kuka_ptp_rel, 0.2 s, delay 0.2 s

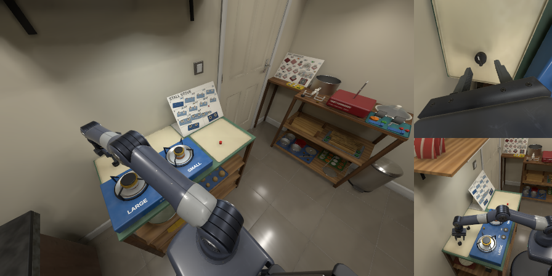R joints -17 74 25 1 74 84, 726 209 84, 11 5 -99, -91 -39 -12, 53. Torso joints 521. Base. Camera 5 102 729, 54 -46 -71, -64 -76 0

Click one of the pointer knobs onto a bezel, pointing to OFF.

PTP_REL {A1 -0.05, A2 0.63, A3 -1.24, A4 -0.16, A5 0.77, A6 0.31}
